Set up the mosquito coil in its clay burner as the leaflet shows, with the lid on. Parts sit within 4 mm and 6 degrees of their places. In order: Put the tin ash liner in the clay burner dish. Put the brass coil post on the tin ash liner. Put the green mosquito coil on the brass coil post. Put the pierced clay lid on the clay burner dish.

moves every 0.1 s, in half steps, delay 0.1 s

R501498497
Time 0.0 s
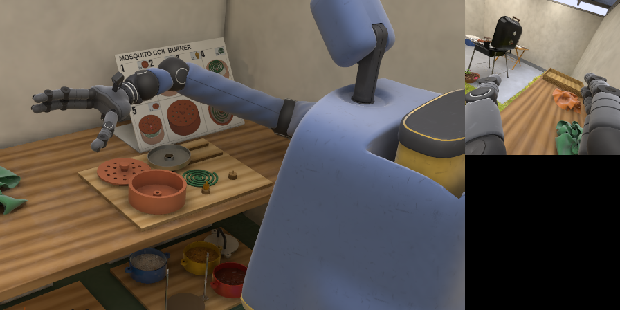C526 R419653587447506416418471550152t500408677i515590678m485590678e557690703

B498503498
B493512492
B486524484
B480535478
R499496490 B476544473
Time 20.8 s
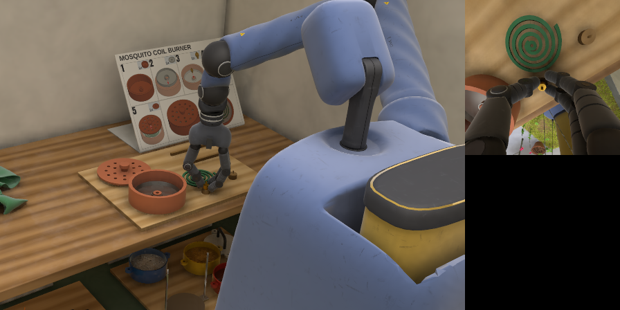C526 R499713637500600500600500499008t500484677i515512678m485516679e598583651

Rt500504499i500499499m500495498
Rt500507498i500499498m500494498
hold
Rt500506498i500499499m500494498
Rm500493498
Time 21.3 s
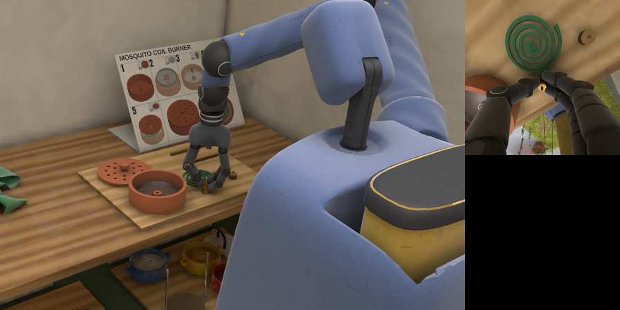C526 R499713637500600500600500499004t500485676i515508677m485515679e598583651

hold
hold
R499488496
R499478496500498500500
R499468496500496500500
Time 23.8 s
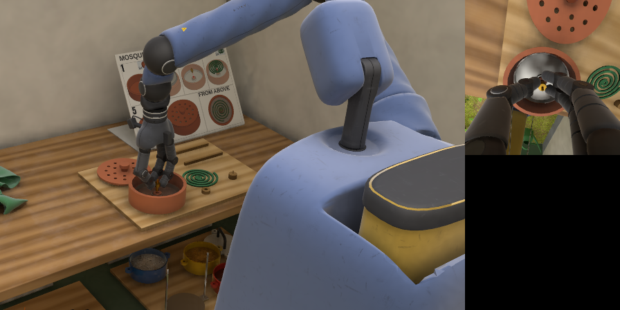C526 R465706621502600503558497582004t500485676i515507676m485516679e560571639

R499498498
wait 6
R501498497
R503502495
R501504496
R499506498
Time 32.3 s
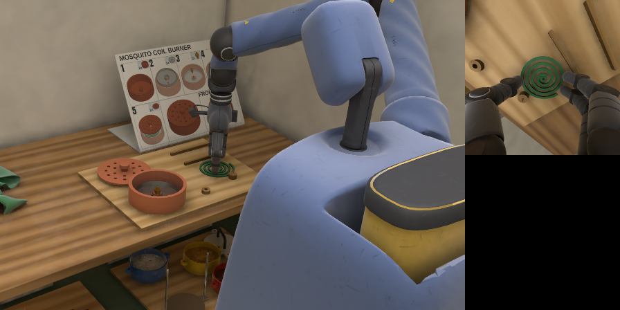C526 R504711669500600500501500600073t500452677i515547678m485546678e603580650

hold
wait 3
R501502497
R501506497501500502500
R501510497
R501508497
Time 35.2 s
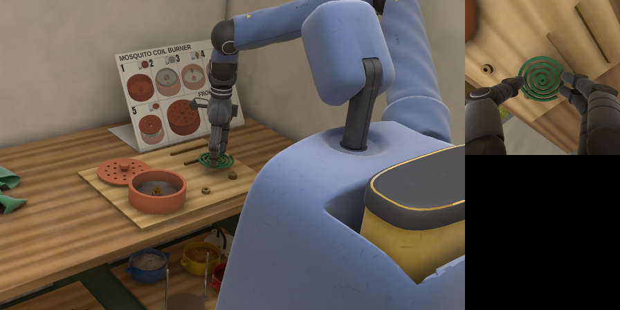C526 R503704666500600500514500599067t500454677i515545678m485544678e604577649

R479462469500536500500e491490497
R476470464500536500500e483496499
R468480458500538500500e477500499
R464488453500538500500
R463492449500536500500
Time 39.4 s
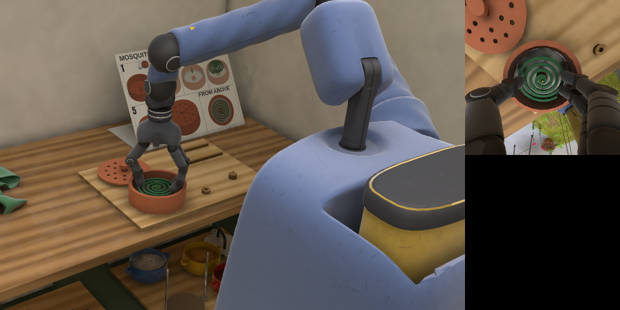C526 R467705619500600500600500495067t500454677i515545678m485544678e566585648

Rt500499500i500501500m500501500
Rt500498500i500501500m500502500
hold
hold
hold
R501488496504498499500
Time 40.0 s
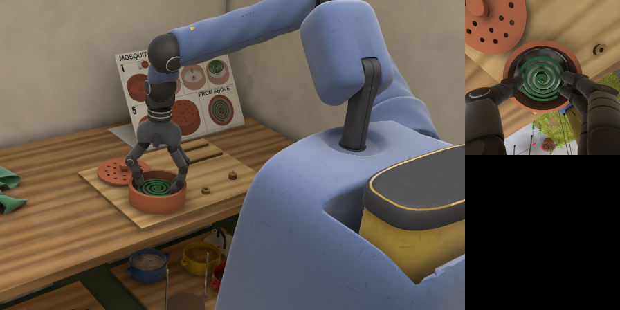C526 R467706620500600500600500495070t500453677i515545678m485546678e566585648

R499474496508494499500t500504500i500496500m500496500e489472485
R496458499516490497500t500512500i500488500m500488500e478438465
R487450506522486497500t500512500e464418447
R468462525526484496500t500512500i500488500m500488500e447434446
R450484546528484497500t500511500i500488500m500488500e433468456
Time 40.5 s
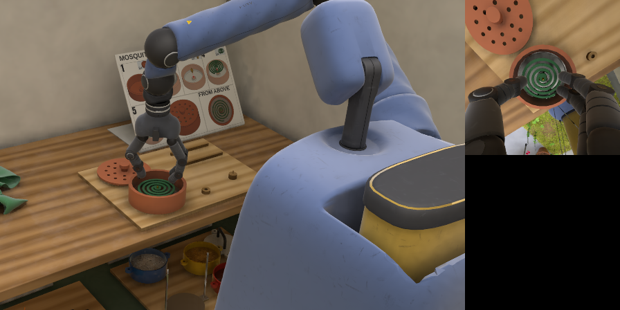C526 R466698621501599511600498502053t500462677i515537678m485538678e562572640

R436498561530482496500t500503499i500498499m500498499
R433506566532480494500t500502500i500498500m500498500
R432512564532480494500t500502500i500499500m500499500
R434518561529478493500t500507498i500494499m500494499
R448522548525482494500t500503500i500496500m500496500e429516468
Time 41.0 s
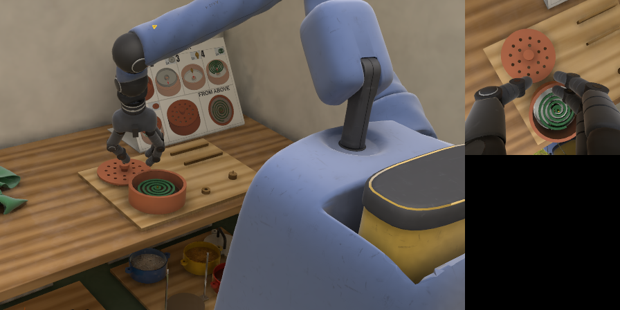C526 R450698637502593536598491518038t500470676i515530678m485530678e542568629

R463524535522484495500t500503499
R475520521516488497500t500499501m500499501
R487514511510494499500t500502500i500498500m500498500
R493506504t500498501i500501500m500501500
Rt500499501i500500501m500499500
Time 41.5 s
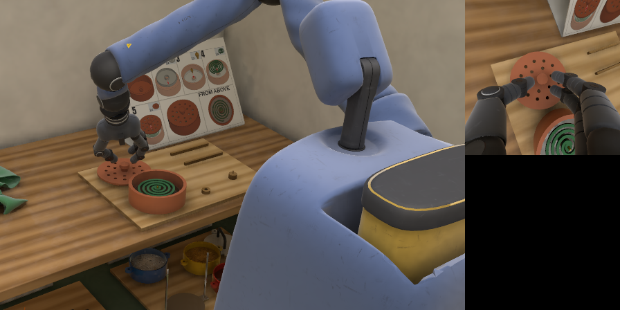C526 R440704647501586551594482528029t500474676i515525678m485525678e528571623

R501498497i500501500m500501500
hold
hold
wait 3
R501506502m500499500
R501516508502498499500
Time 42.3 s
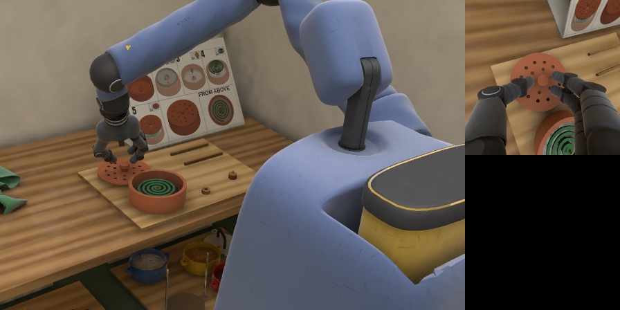C526 R440704647500586551594483528031t500472677i515526678m485526678e528572623

R500522513
R499522511
R501516508
R499508504
hold
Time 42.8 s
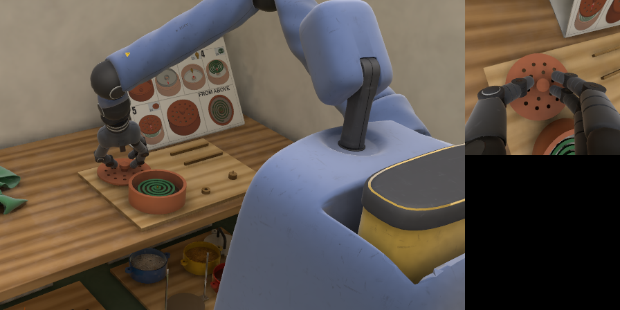C526 R440710650500586552594482529031t500472677i515526678m485525678e528575624

hold
Rt500505500i500496500m500496500
Rt500506500
Ri500496500m500495500
Rt500506500i500496500m500501500
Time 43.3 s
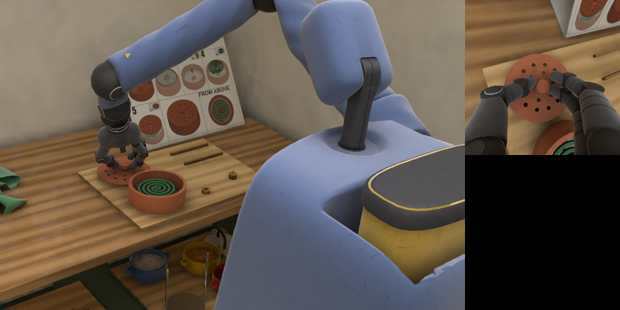C526 R440710651500586552594482529023t500477677i515523678m485523678e527575625

Rt500501500i500496500m500501500
Ri500496501
Ri500496500
Ri500495500
Ri500494500
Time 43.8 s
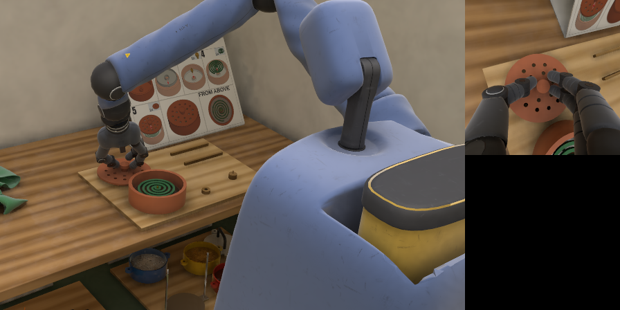C526 R440710651500586552594482529020t500478677i515518678m485524678e527575625

Ri500495500
Ri500495500
Ri500494500
hold
Rt500503499i500499499m500498499
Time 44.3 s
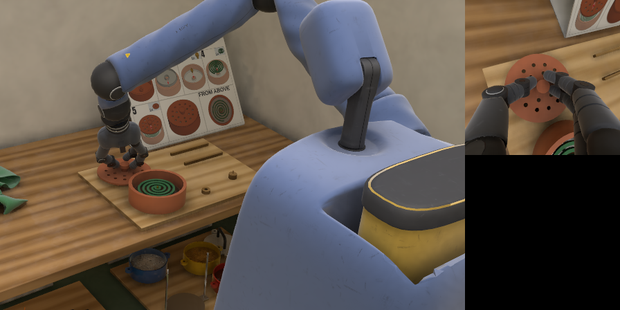C526 R440710651500586552594482529017t500478677i515510678m485524678e527575625

Rt500506498i500499498m500496499
Rt500507498i500499499m500495499
Ri500498499
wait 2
R501490497m500494498
R501482497
R501468496t500505498i500499500
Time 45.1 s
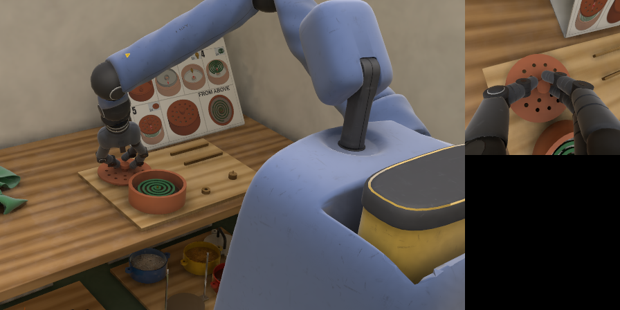C526 R440709651500586552594482529012t500480677i515507677m485523678e528575625

R501458496
R502442493t500506498m500493498
R508436485t500507498i500498500m500492498e517464486
R523440467t500508497i500497499m500491497e523460486
R540452449t500509497m500490497e527464491
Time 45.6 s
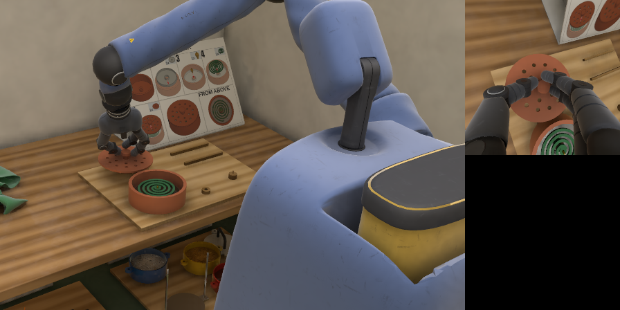C526 R442697649500585552594482529011t500481676i515506677m485524678e533565622

R552472435t500509496i500497498m500488496e525470494
R557490429t500509496e520478496
R555498430t500510496i500497499m500487496e510476486
R552502433e500460466
R544506442t500509497e496466468
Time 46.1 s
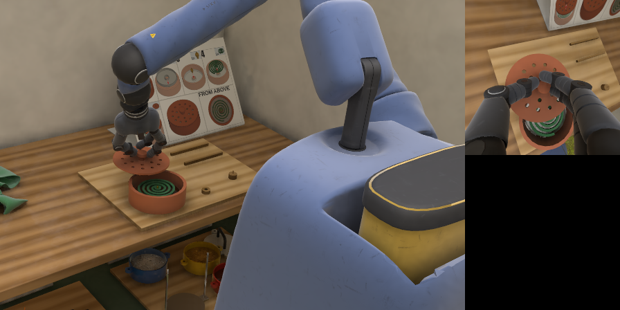C526 R455692633500585552594483529008t500482676i515502675m485524678e539558620

R533508454
R522510472
R513508483
hold
hold
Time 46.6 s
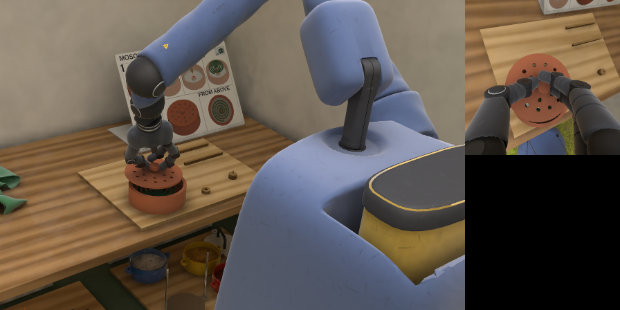C526 R463695623500585552594482529007t500482676i515501675m485524679e538553615

R501496496
hold
hold
R499496498m500486495
hold
hold
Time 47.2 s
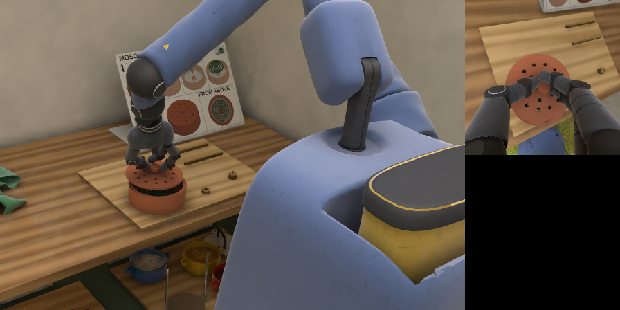C526 R463695623500586552594482529007t500482676i515501675m485524678e538553615

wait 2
R501496496
R504498492
R507498489
R506496487
R505496488
R505498490
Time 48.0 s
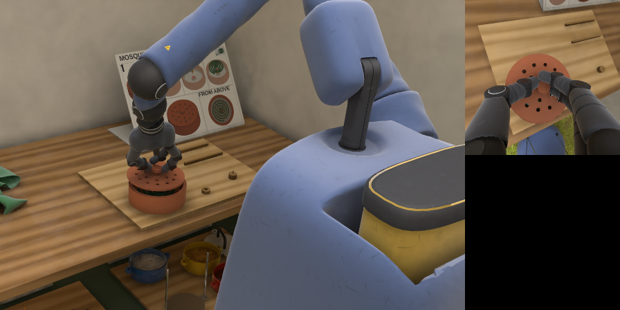C526 R465695622500586552594482529007t500482676i515501675m485524678e539553615

R505498490
R506496487
R505498490
R502502493
R499504496
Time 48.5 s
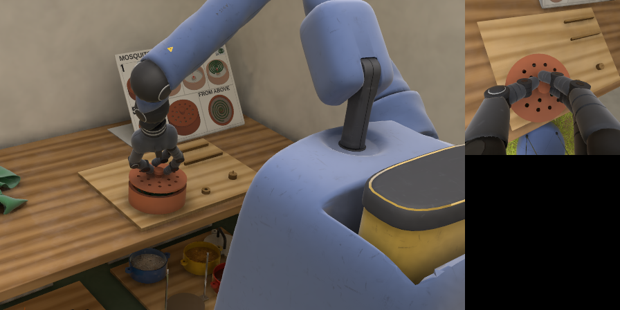C526 R466695619500586552594482529007t500482676i515501675m485524678e539553615

R499506498
R499506498
R499504496
R499502496
R501502497
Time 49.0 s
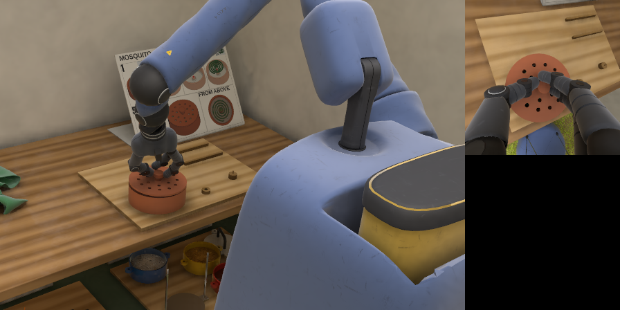C526 R466698619500586552594482529007t500482676i515501675m485524678e537554615

R501500497t500504499m500492498
Rt500501500m500500501
Rt500499500i500502500m500502500
Rt500498499i500503500m500503499
Rt500496499i500505500m500504499
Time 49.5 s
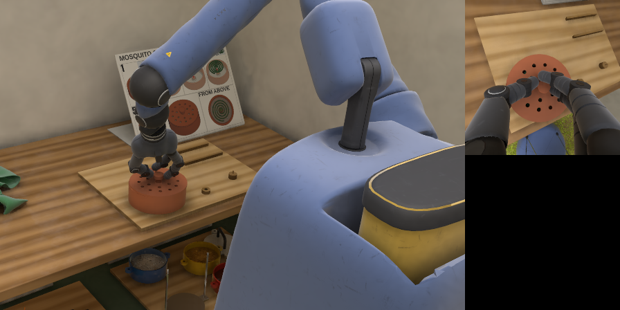C526 R466699619500586552594482529009t500481677i515501675m485525679e537555616

Rt500493500i500513502m500506500
Ri500519503m500504500
Ri500517503m500499500
Rt500499500i500512502m500496500
Rm500494500
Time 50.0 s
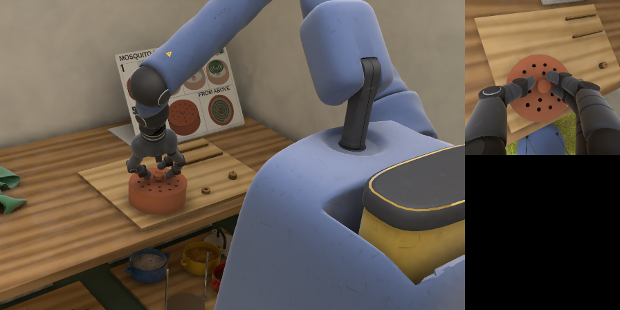C526 R466698619500586552594482529028t500474676i515520677m485530678e537555616

hold
hold
R499488498t500491500i500510500m500508499
R501476496t500488500i500513500m500514499e508486491
R504456492m500513499
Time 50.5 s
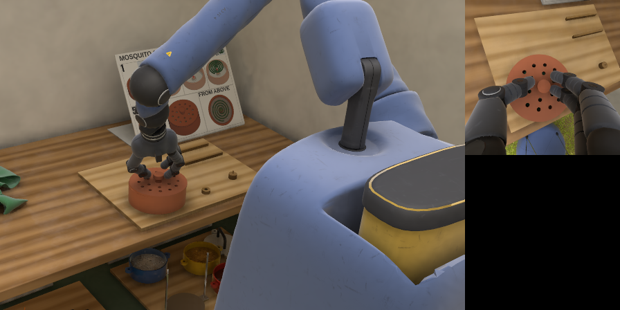C526 R466698619500586552594482529030t500473676i515525678m485526678e537554615

R511438488m500506500
R520426483
R527424479e546452479
R526436477e538444461
R520448479e530442450
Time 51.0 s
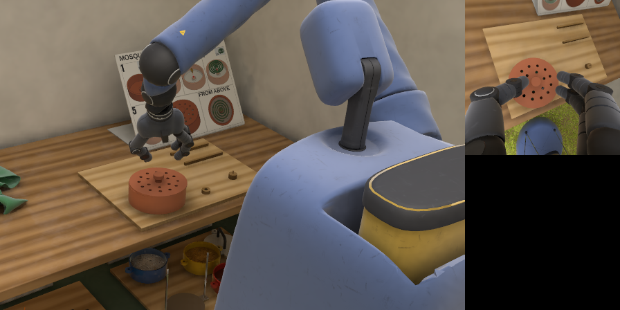C526 R471680616500585552594483529052t500462676i515536678m485537678e549539608

R514464485e520462464
R508476491
R505490496500502500500
hold
hold
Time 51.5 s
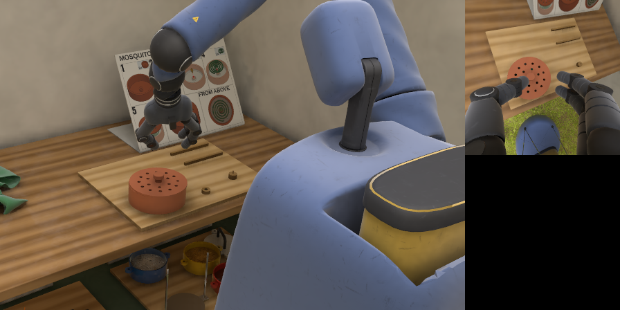C526 R474674614500585552594482529052t500462676i515536678m485537678e553534603

hold
hold
hold
hold
hold
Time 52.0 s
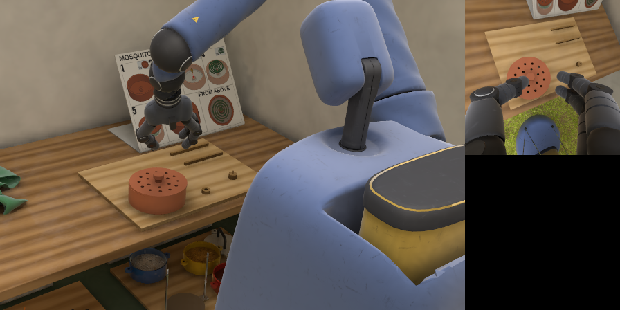C526 R474674614500585552594482528052t500462676i515536678m485537678e553534603

hold
hold
hold
hold
hold
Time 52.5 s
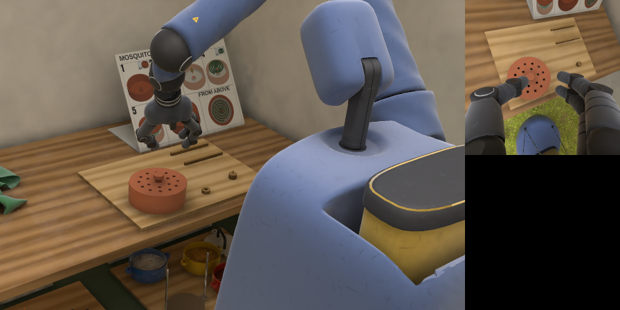C526 R474674614500585552594482528052t500462676i515536678m485537678e553534603

done
